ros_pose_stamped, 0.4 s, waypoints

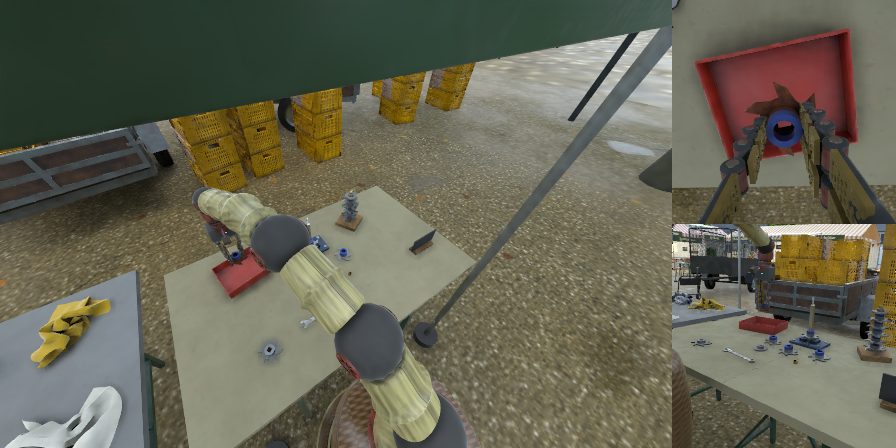R 684 425 128, 0 1 -100, -35 94 1, 32. Base. Camera 59 178 856, 68 -18 -71, -25 -97 1
pose: {position: {x: 0.6839, y: 0.4251, z: 0.1283}, orientation: {x: -0.180, y: 0.984, z: 0.003, w: 0.001}}
gripper: {position: 0.0319}
base: {forward: 0.0000, left: 0.0000, turn_left: 0.000}

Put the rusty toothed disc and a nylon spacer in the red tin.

pose: {position: {x: 0.6835, y: 0.4253, z: 0.0950}, orientation: {x: -0.183, y: 0.983, z: 0.002, w: 0.001}}
gripper: {position: 0.0000}
base: {forward: 0.0001, left: 0.0000, turn_left: 0.000}
